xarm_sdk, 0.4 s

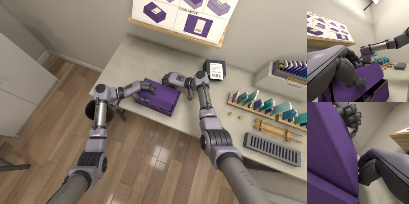R 624 -76 898, 20 46 -86, 35 79 50, 13, tips 15 33 124, 22 61 125, 5 60 125, -12 61 122, -31 62 109. L 511 14 993, -16 -83 -53, -51 53 -68, 49, tips 16 -14 125, 23 -78 125, 5 -78 125, -14 -79 122, -35 -79 110. Base. Head 0 69. Camera 216 0 1661, 36 0 -93, 0 -100 0
right.set_servo_cartesian([623.7, -76.3, 897.9, 149.8, 0.0, 156.0])
right.set_gripper_position(112)
right.move_thumb(15.2, 33.0, 124.1)
right.move_index(21.7, 60.8, 125.1)
right.move_middle(5.0, 60.4, 125.2)
right.move_ring(-12.0, 61.1, 121.6)
right.move_little(-31.2, 62.0, 109.3)
left.set_servo_cartesian([511.0, 13.7, 992.7, -127.8, -30.2, -169.2])
left.set_gripper_position(437)
left.move_thumb(16.3, -14.0, 125.1)
left.move_index(23.3, -78.1, 125.3)
left.move_middle(5.0, -78.5, 125.4)
left.move_ring(-13.6, -78.8, 121.8)
left.move_little(-34.7, -78.7, 109.8)
base.move(0.0, 0.0, 0.0)
head.move(0.0, 68.8)

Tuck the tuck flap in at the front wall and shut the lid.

right.set_servo_cartesian([623.8, -76.5, 898.1, 149.8, 0.0, 156.0])
right.set_gripper_position(113)
right.move_thumb(15.3, 32.7, 124.2)
right.move_index(21.5, 60.5, 125.1)
right.move_middle(5.0, 60.2, 125.1)
right.move_ring(-12.4, 61.0, 121.6)
right.move_little(-31.0, 61.9, 109.4)
left.set_servo_cartesian([520.0, 9.8, 975.7, -127.9, -30.0, -169.1])
left.set_gripper_position(427)
left.move_thumb(13.8, -15.5, 124.0)
left.move_index(23.0, -77.6, 125.2)
left.move_middle(5.0, -78.3, 125.4)
left.move_ring(-13.7, -78.9, 121.8)
left.move_little(-34.6, -78.9, 109.8)
base.move(-0.1, 0.3, 0.0)
